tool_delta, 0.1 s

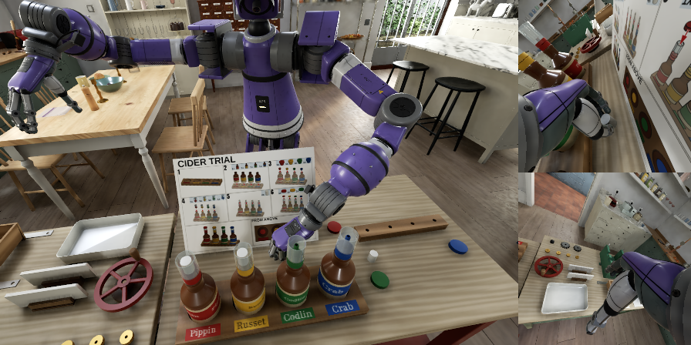R -518 233 537, 0 100 0, -36 0 -93, 96, tips 15 -12 123, 21 106 124, 4 106 125, -13 107 122. L 53 611 388, 0 100 0, 94 0 34, 21, tips 15 -28 124, 24 -64 125, 7 -64 125, -10 -40 66. Base. Camera 643, -2 62 78, 100 4 0

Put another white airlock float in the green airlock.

R500500500t500500500 L500500500500500500492t500497500i500505500m500505500r500500500
